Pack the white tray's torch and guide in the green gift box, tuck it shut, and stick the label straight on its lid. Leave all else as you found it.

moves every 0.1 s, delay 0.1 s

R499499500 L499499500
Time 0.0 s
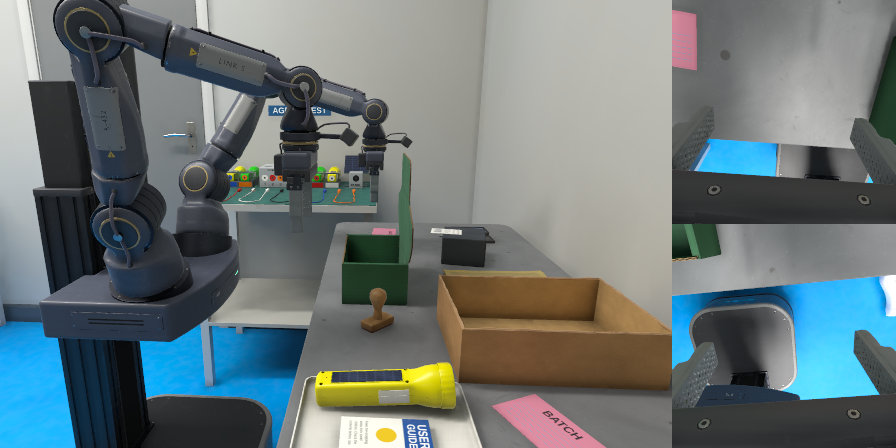C514 R483551449500600500494500400110e410470430 L524561563500600500494500400110e450479577

R499497500 L499497500
R499491500e501492500 L499491500e501492500
R499483500e501483500 L499483500e501483500
R499476500e501478500 L499476500e501478500
R499472500e500478500 L499472500e500478500
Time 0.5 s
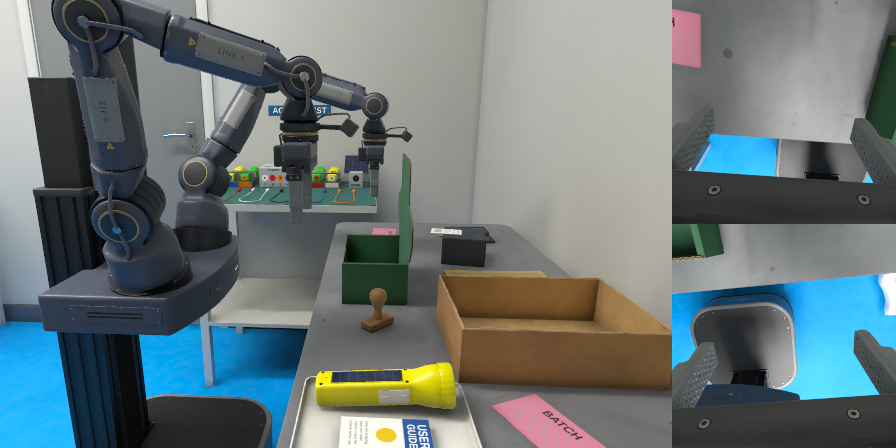C514 R483546449500600500494500400110e410467430 L524556563500600500494500400110e450476577

R499475500e500478500 L499474500e500478499
R499477500e501478500 L499477500e501478499
R499479500e501478500 L499479500e501479500
R499478500e501479500 L499478500e501479500
R499479500e501479500 L499479500e501479500
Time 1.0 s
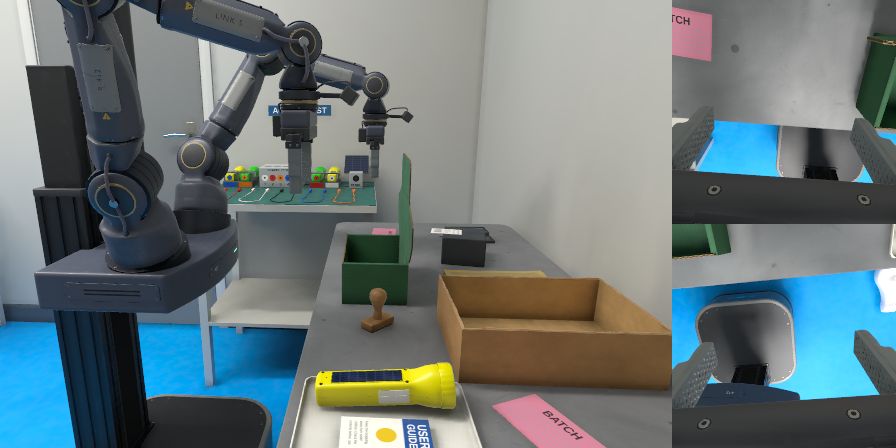C514 R483533449500600500494500400110e410455430 L524543563500600500494500400110e450464577

R499480500e501479500 L499480500e501479500
R499485500e503479501 L499484500e502480500
R499492500e502487500 Le502488500
hold
hold
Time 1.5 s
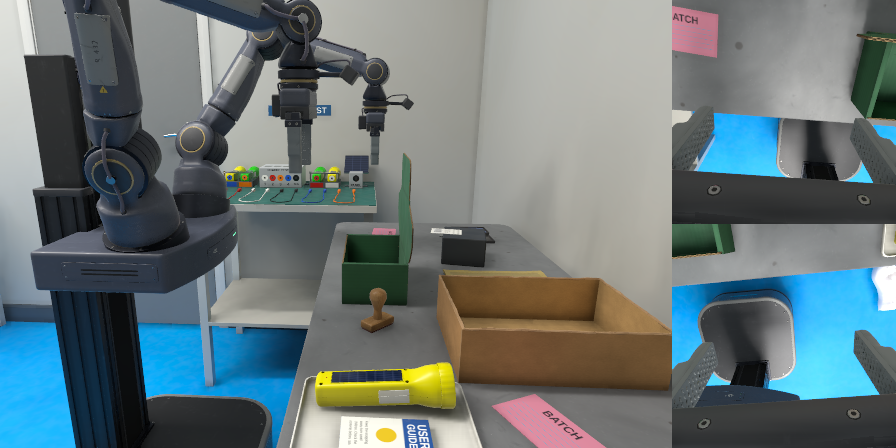C514 R483526449500600500494500400110e410445430 L524536563500600500494500400110e450454577

hold
hold
R502505491 L501500498498506498494
R506513479500500500494 L502503495496513496482
R511522465 L503506492494522495500
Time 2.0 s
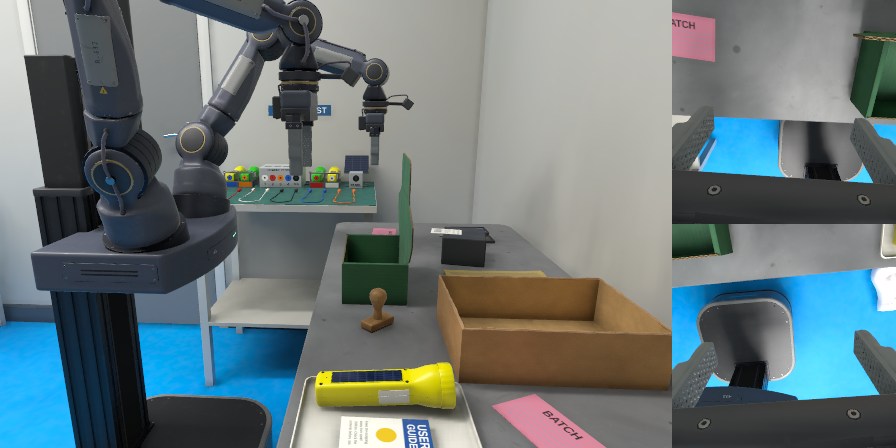C514 R484528447500600500494500400110e410445429 L524537563502600498488498401110e450454578

R514528457500500500489 L504508490492528493474
R515530453 L505508489491530492500
R514530452500500499489 L504508489491530492489
R515530451 L504508488491531492500
R515531452499500499495 L503508488491532492488
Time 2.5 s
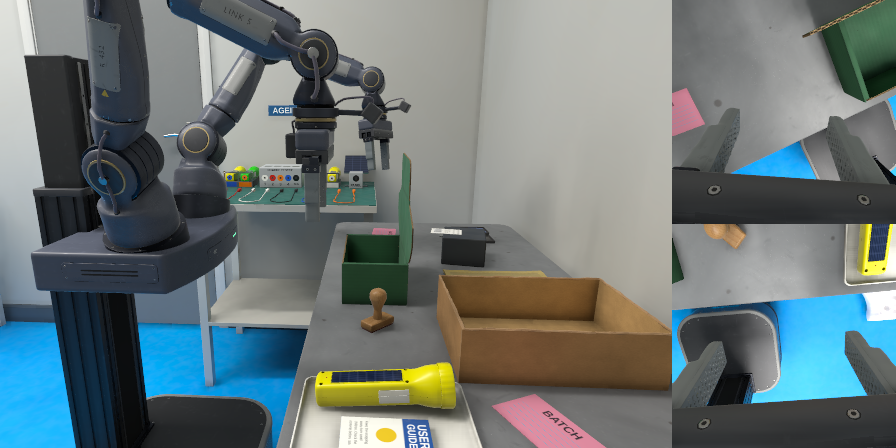C514 R491543424500600501494501400095e420448427 L527541557509598481441490420069e449456583

R515531452499500500500 L504509487490535491500
R514530453500500500496 L504510486489539491488
R515530453 L505511486489539491500
R515530453499500499496 L506510487489535491489
R515531451 L507509489491529492500
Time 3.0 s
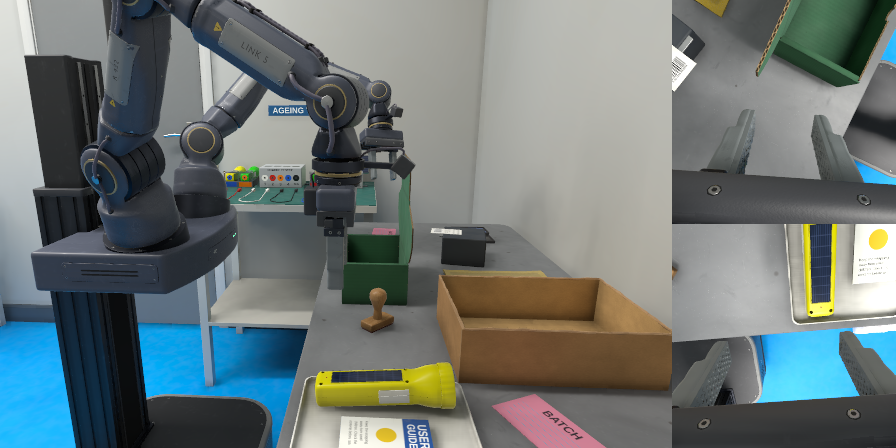C514 R500559398499600501494501400082e435458419 L530547550504591458403492475038e455464592

R515529453500500499495 L508507491493521494496
R515530452500500500500 L510506492496515496500
R514530454 L513505494498509498500
R512525462 L516504495499504499500
R508517473 L516503496
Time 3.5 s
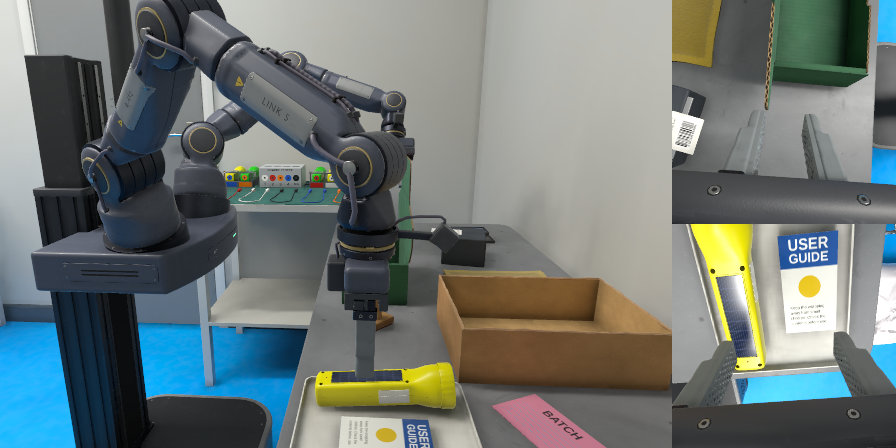C514 R508576374499600501494501400078e448476408 L536550546496587450400499506029e465474594

R504507486 L510502498
R501501496 L503501500
hold
hold
hold
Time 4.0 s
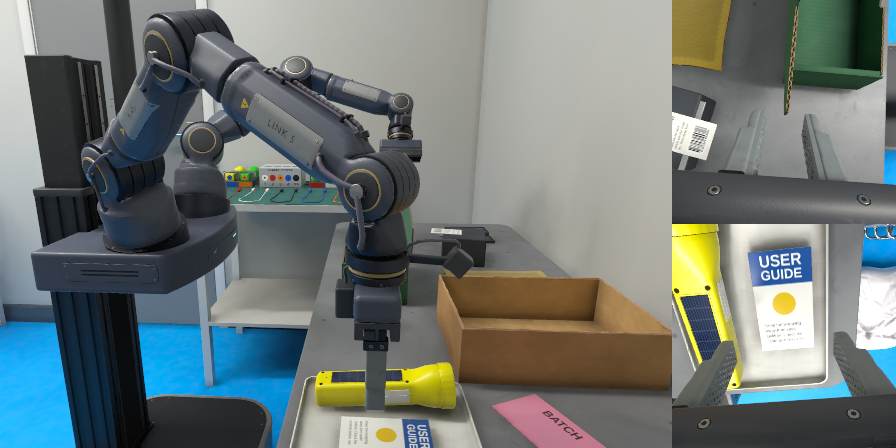C514 R510579368500600500494500400078e451483404 L540551545496587450400499506029e468478593

hold
hold
R499498502 L498498501
hold
R499498501
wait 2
R504516500500500500497
R509532499
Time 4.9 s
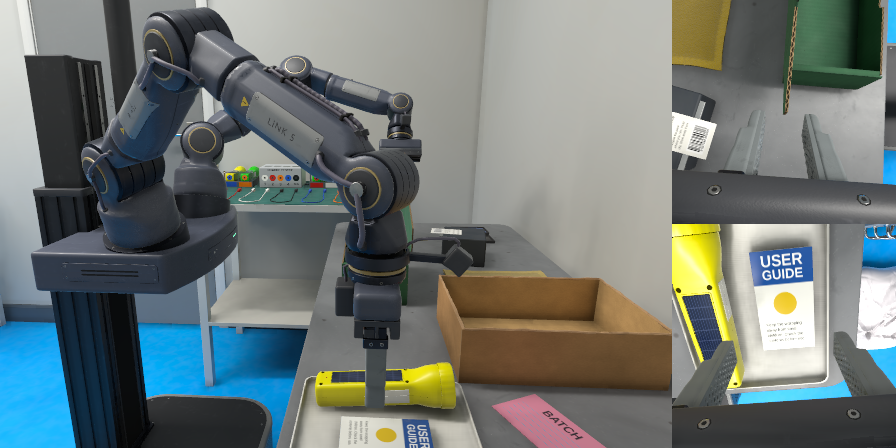C514 R510579369500600500494500400078e451482405 L539551545497587450400499506029e468477593

R509537499
R506529499
R502523500499499499497
R500518500
R499512500500500499497
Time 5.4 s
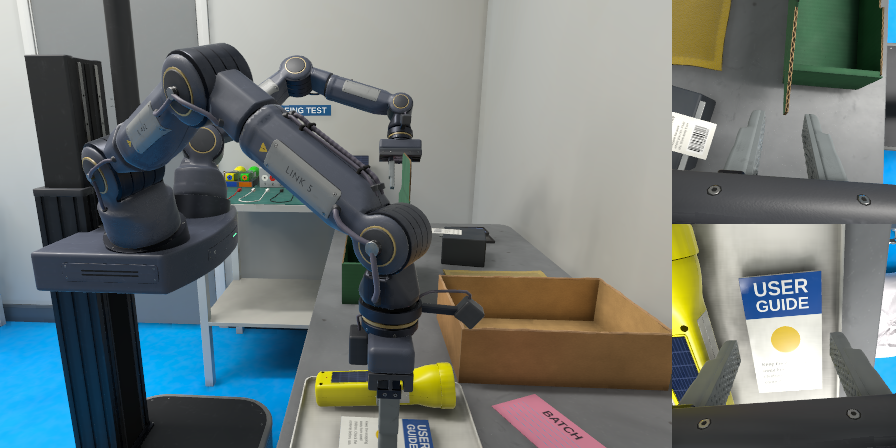C514 R514594368500600500495500400072e457494403 L539551545497587450400499506029e468477593

R499505500
R499500501500500500497
hold
R500499501500500500497
hold
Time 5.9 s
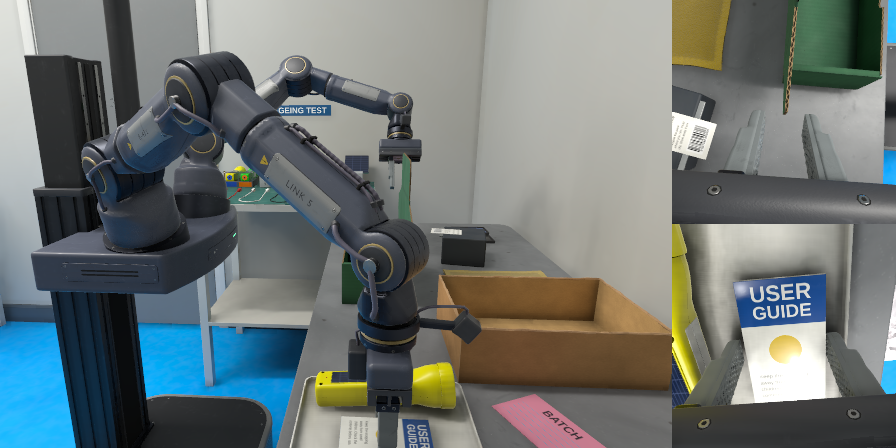C514 R514598368500600500495500400066e458496402 L539551545497587450400499506029e468477593

R499499501500500500497
hold
R499499500500500500497
hold
hold
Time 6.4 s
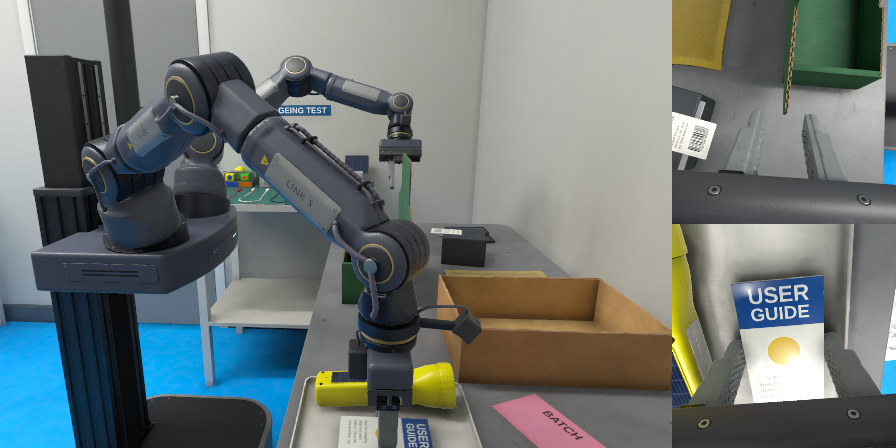C514 R514598368500600500495500400062e458496402 L539551545497587450400499506029e468477593

R499497501
R499488501
R499477501
R499464502
R499456504
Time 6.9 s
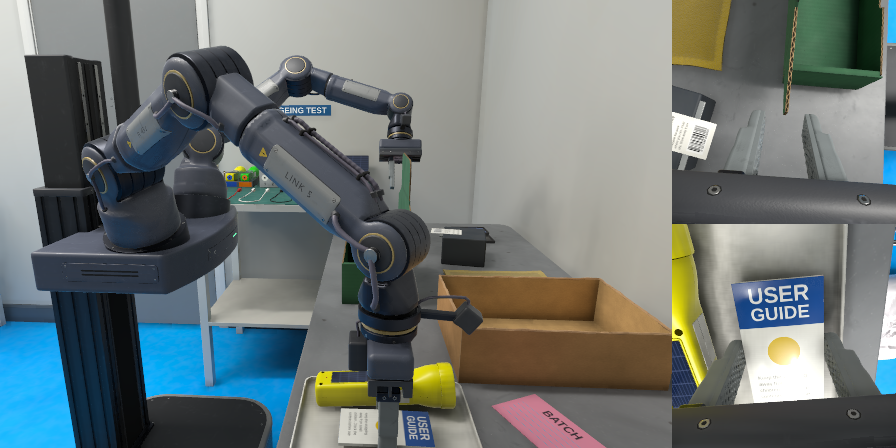C514 R514593368500600500495500400062e457493403 L539551545496587450400499506029e468477593

R499457513
R498465524500500500500
R498477538
R497485550
R497492559
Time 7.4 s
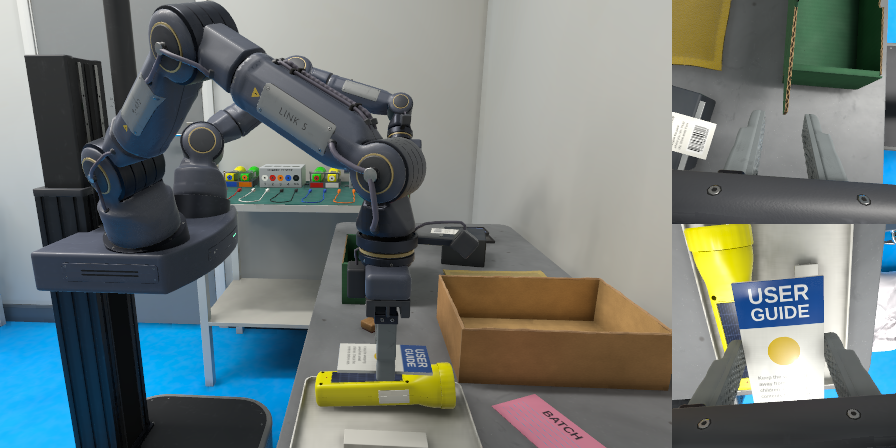C514 R513575377500600500495500400062e452478409 L539551545496587450400499506029e468477593

R497495563
R497497563
R497497564
R496498563
R496498564
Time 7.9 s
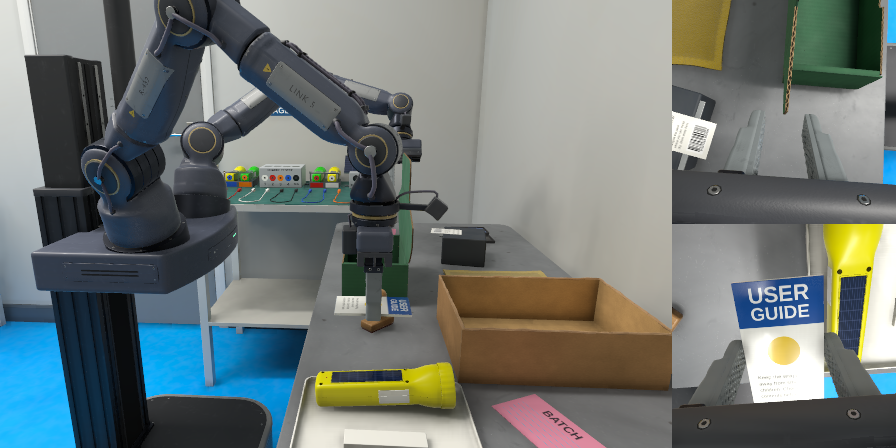C514 R512573409500600500495500400062e450466421 L539551545496587450400499506029e468477593

R497497564
R499497564
R501498564
R502499562
R503500563
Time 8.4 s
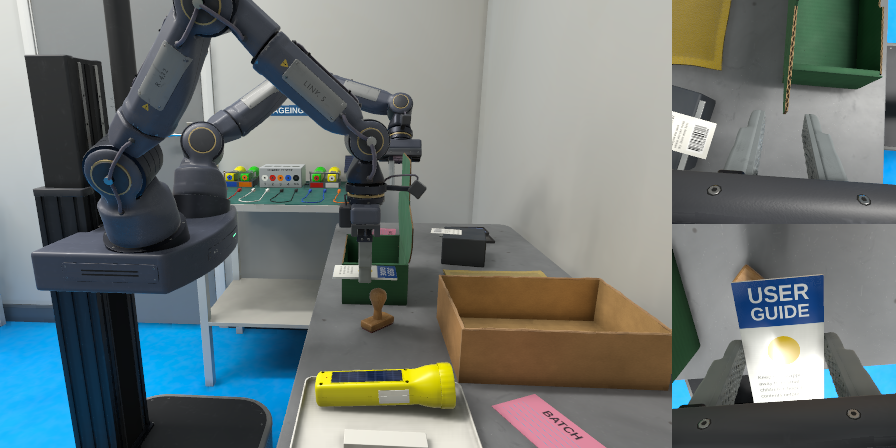C514 R511572443500600500495500400062e452461435 L539551545496587450400499506029e468477593

R505500564
R507500564
R509500563e515510532
R509501562e515512532
R509501560
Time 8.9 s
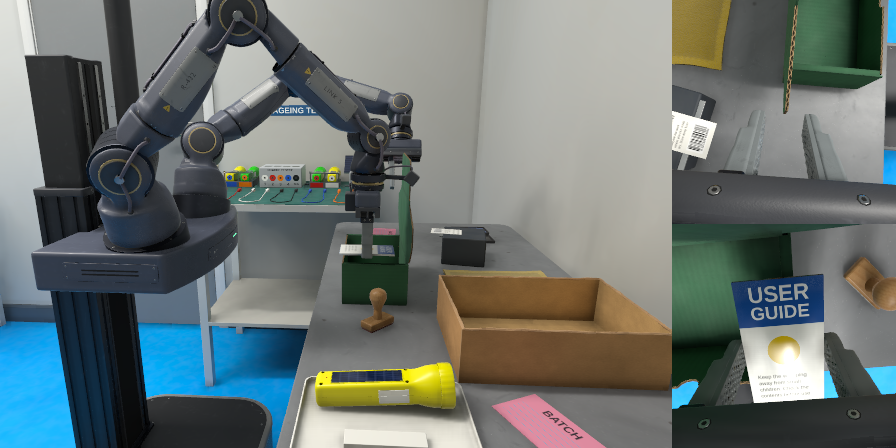C514 R514572476500600500495500400062e459463452 L539551545497587450400499506029e468478593

R507501550
R505500536
R503500517
R501499506
hold
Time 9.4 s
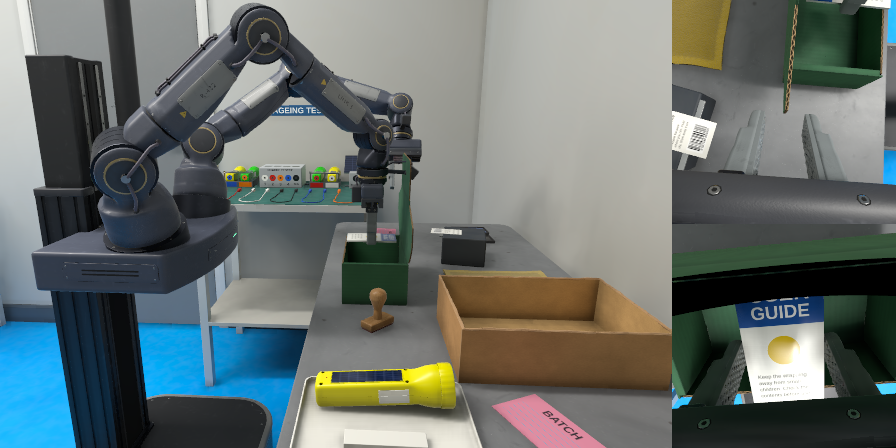C514 R518573499500600500495500400062e463468466 L539551545497587450400499506029e468477593

R499499499
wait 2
R499500498
R498500497
hold
R499499499
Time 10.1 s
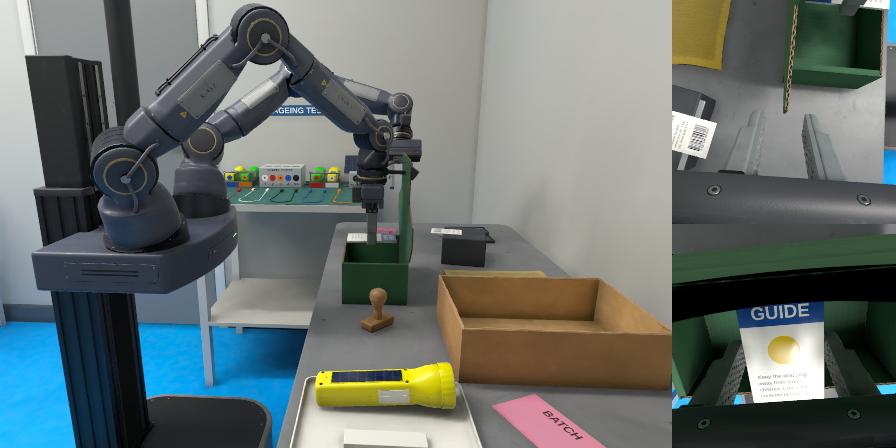C514 R518573498500600500495500400062e463468465 L539551545497587450400499506029e468478593

hold
hold
R501517499
R503534499
R503540499
R503536500
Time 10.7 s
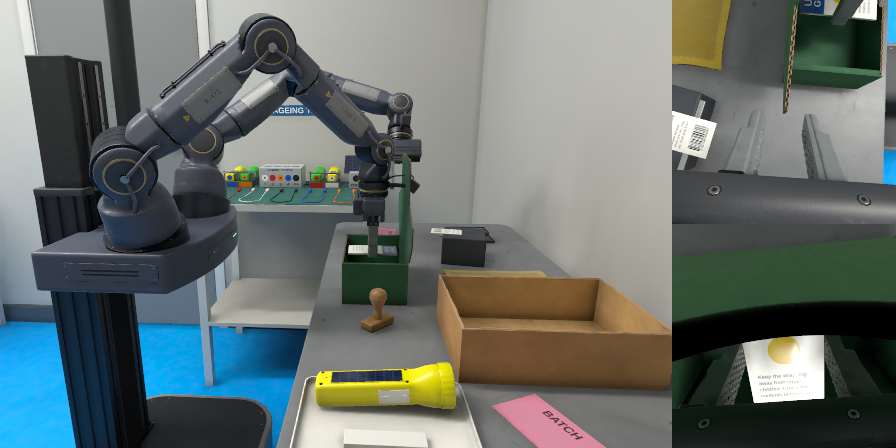C514 R519582498500600500495500400062e466472467 L539551545497587450400499506029e468478593

R501531499
R501525499
R500521499
R499517500500500500514
R499510499
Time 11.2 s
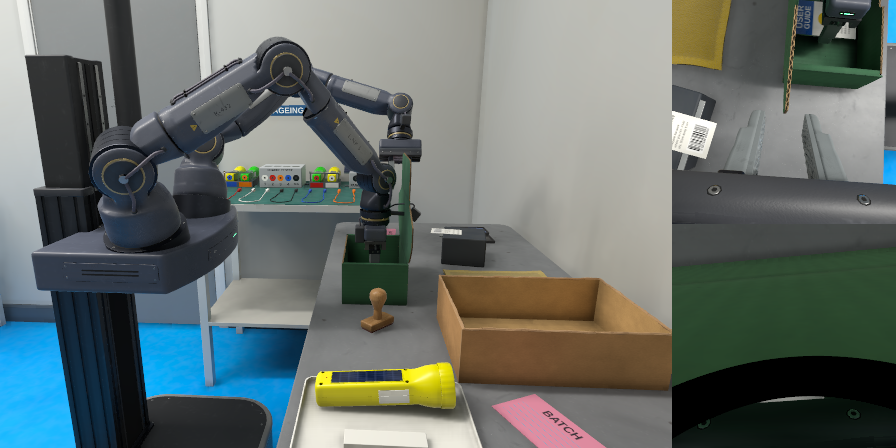C514 R520597498500600500495500400062e472481470 L539551545497587450400499506029e468477593

R499505499
hold
R499500500
hold
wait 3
R498487499
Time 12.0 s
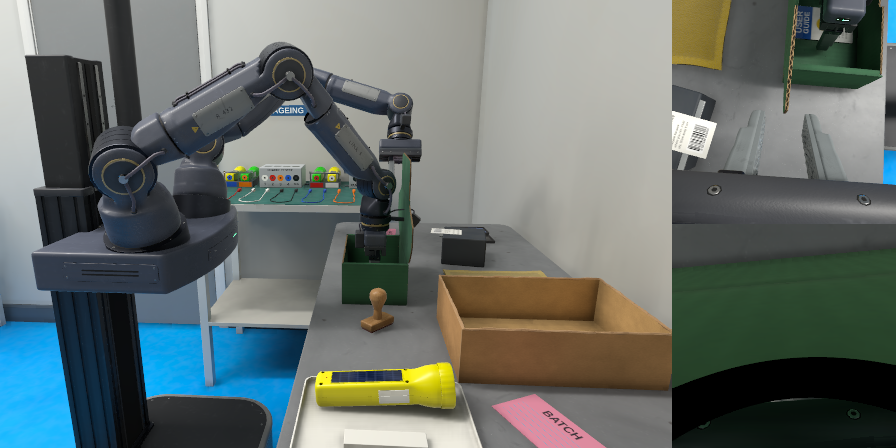C514 R520599498500600500495500400076e474483470 L539551545497587450400499506029e468477593

R498473499
R498457500
R496449498
R495451490
R495460479
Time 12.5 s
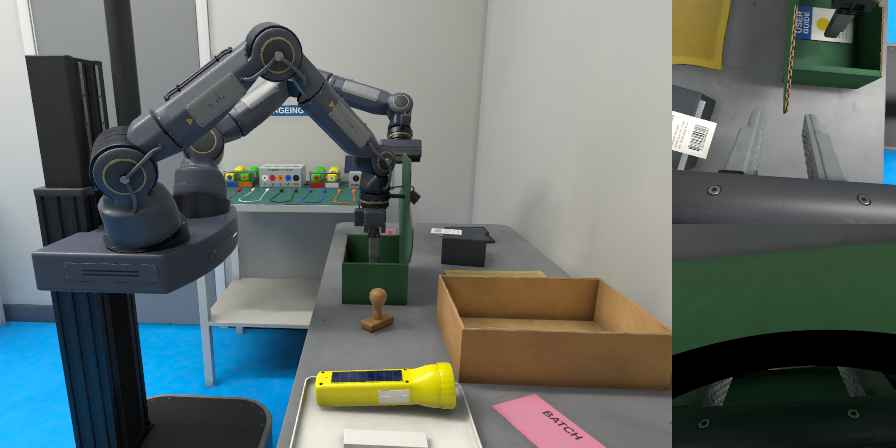C514 R519583498500600500495500400076e468474467 L539551545496586450400499506029e468477593

R494475464
R493487451
R492496442
R492498439
R492500441
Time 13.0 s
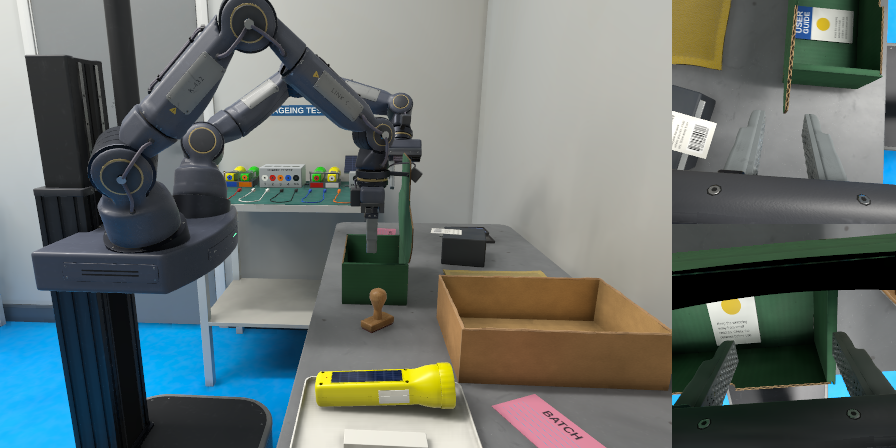C514 R516572478500600500495500400076e460464454 L539551545496586450400499506029e468478593

R493500442
R493500440
R494500439
R495501440
R496501441
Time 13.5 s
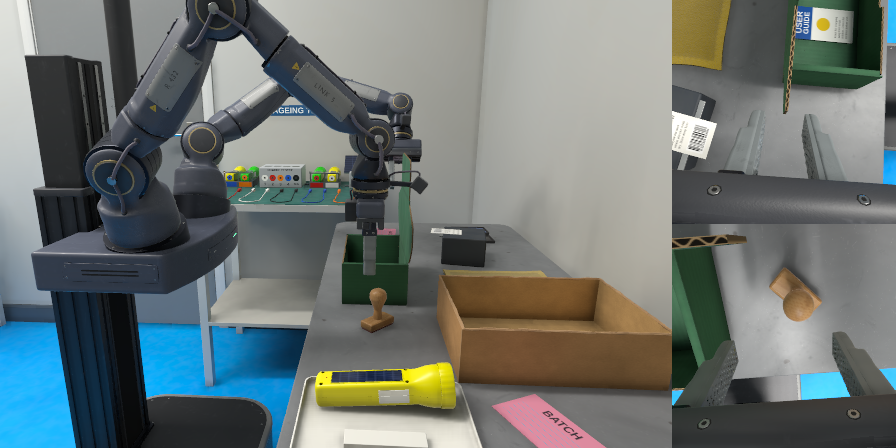C514 R513572447500600500495500400076e454462437 L539551545497587450400499506029e468478593

R496501440
R497502441
R497502441
R497503439
R497502440
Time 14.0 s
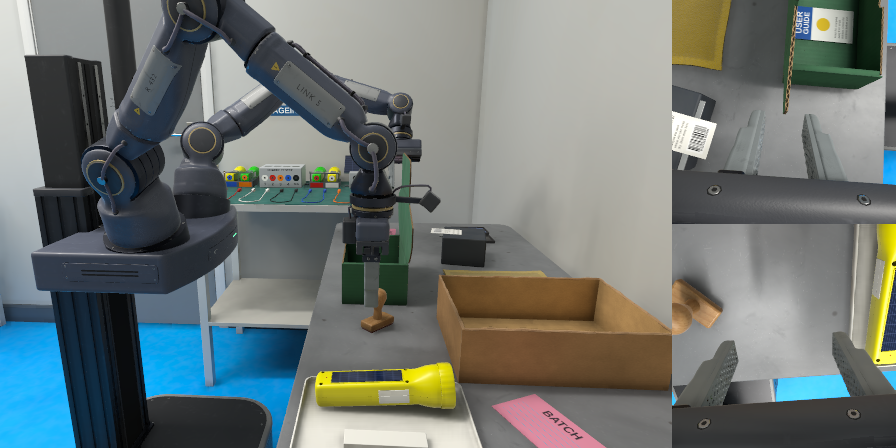C514 R512573416500600500495500400076e451465424 L539551545497587450400499506029e468478593

R498502444
R498501453
R498501467
R499500482
hold
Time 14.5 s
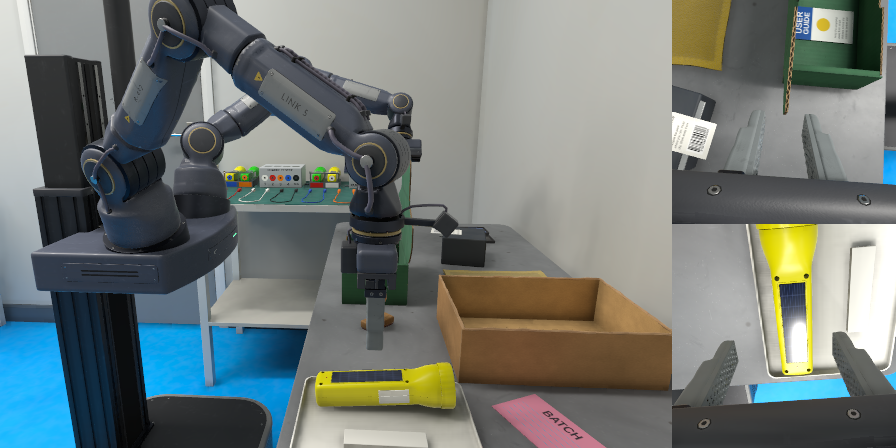C514 R512574389500600500495500400076e451472414 L539551545497587450400499506029e468478593

hold
hold
hold
hold
R499499502
hold
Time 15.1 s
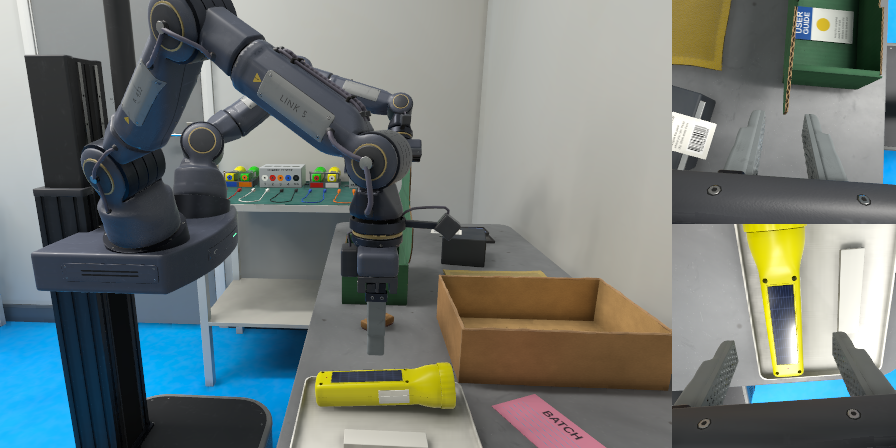C514 R512574388500600500495500400076e451473413 L539551545497587450400499506029e468478593

hold
hold
R504518500500500500493
R509536499500501500490
R509542499
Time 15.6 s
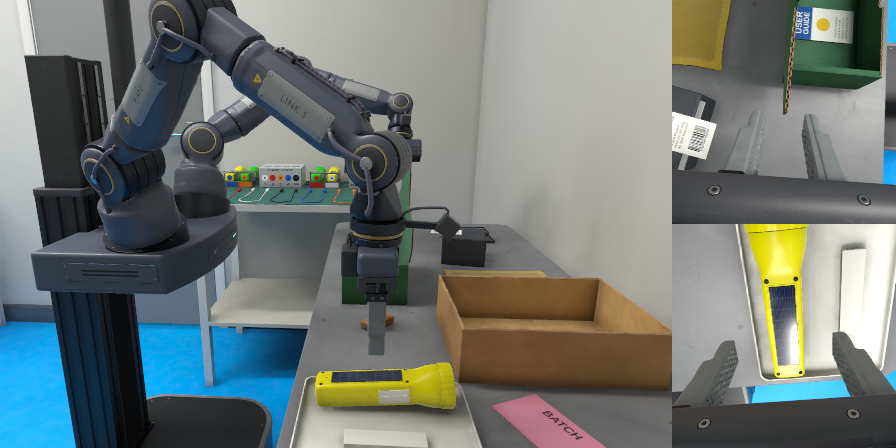C514 R512576388500600500495500400076e452474413 L539551545497587450400499506029e468478593

R506533499500500499500
R502526499
R500520500500500499460
R499513501500500500460
R499506501500500500473
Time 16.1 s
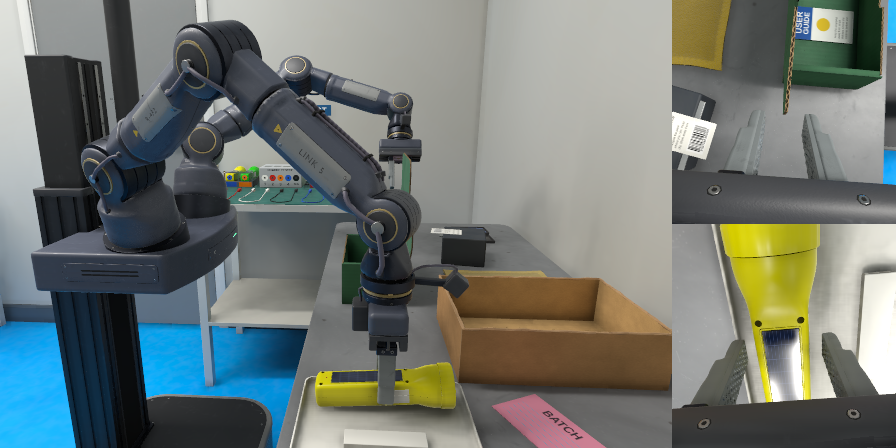C514 R515594388500600500494500400052e459485411 L539551545497587450400499506029e468477593

hold
hold
hold
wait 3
R499494500
R499485500
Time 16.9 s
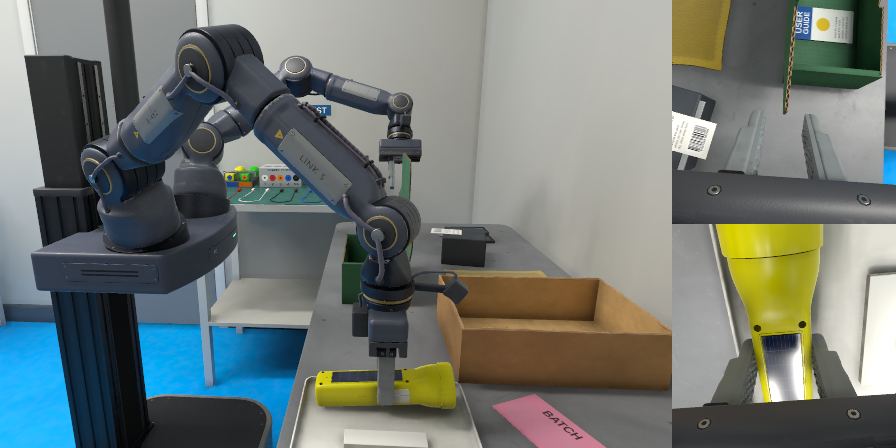C514 R515595388500600500494500400040e459486410 L539551545497587450400499506029e468478593

R499468500499496500500
R499456501499492500500
R498454506500488500500e483477502
R496459514501483500500
R493471527500477500500
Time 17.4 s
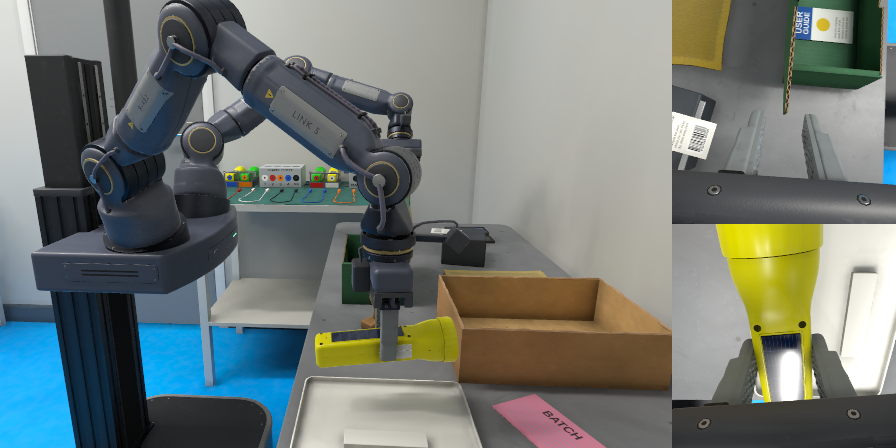C514 R515577389500600500507500400040e454477412 L539551545497587450400499506029e468477593

R491480540500472500500
R489488547500471500500
R489492548500471500500
R489495550500471500500
R490495552500471500500
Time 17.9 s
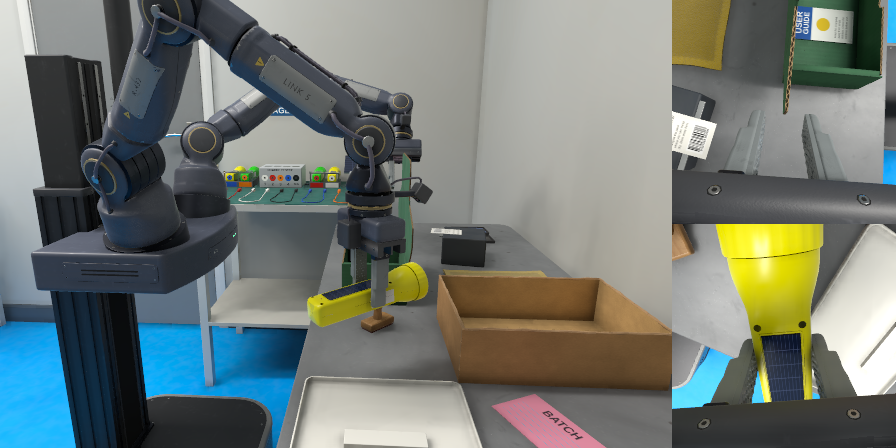C514 R510570410500600499555499416040e446466417 L539551545496587450400499506029e468477593

R492496552500473500500
R494496552501476500500
R497497553501478500500
R500497553500480500500
R503498554500483500500
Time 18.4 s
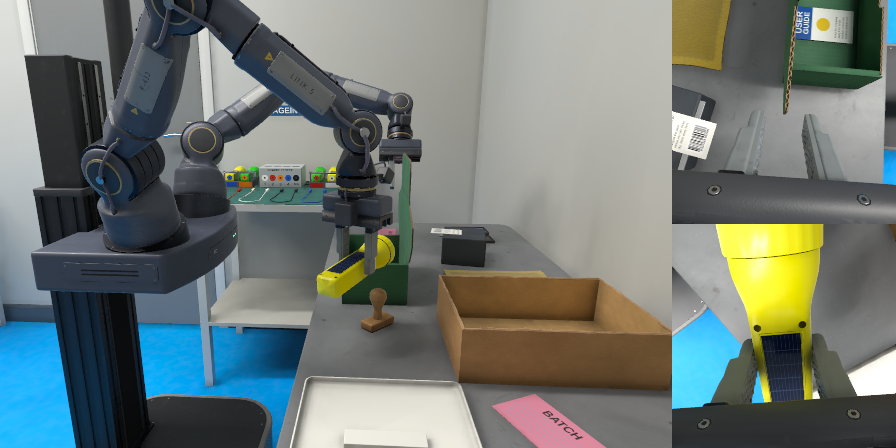C514 R507568438500600500586500449040e446462423 L539551545497587450400499506029e468477593

R505499555500485500500
R507500556501486500500
R510500557501487500500
R511500559500488500500
R511500560500489500500
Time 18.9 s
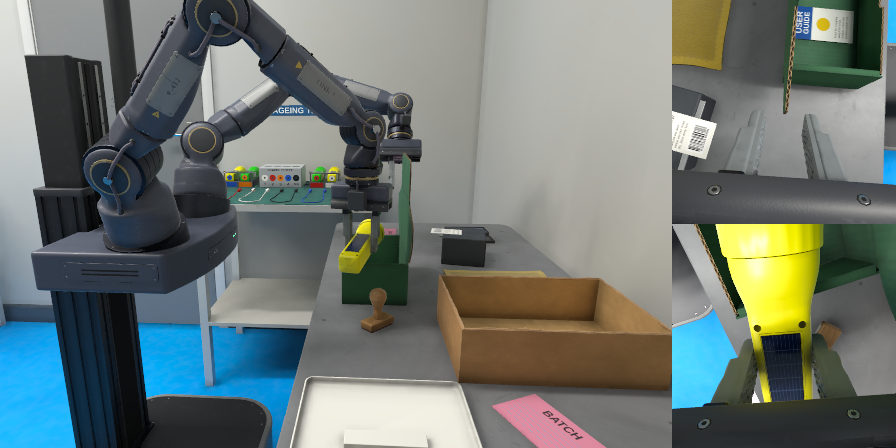C514 R511568467500600500596500474040e454463434 L539551545497587450400499506029e468477593

R511500560500489500500
R511500559500488500500
R509500548500490499500
R506500535501493499500
R503499517
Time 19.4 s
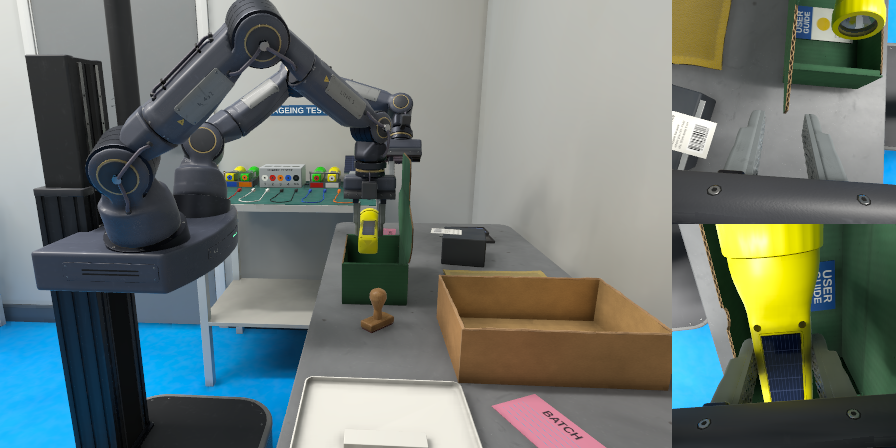C514 R517569496500600499600500493040e465470450 L539551545497587450400499506029e468477593

hold
hold
hold
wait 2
R499500498
hold
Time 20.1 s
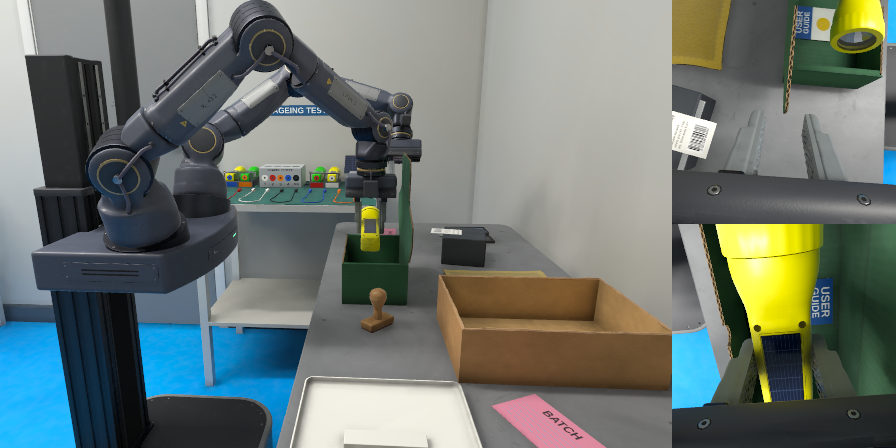C514 R517569499500600500600500494040e466471453 L539551545497587450400499506029e468477593

hold
hold
R499516500500499500500
R500533500
R500540499
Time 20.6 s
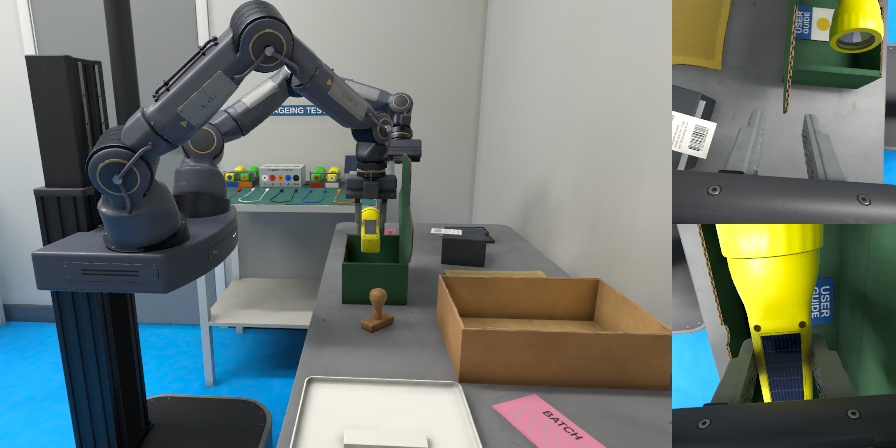C514 R517571499500600500600500494040e467472453 L539551545497587450400499506029e468477593

R500536500500500500500
R499530500
R499526500
R499519500
R499516500500500500515
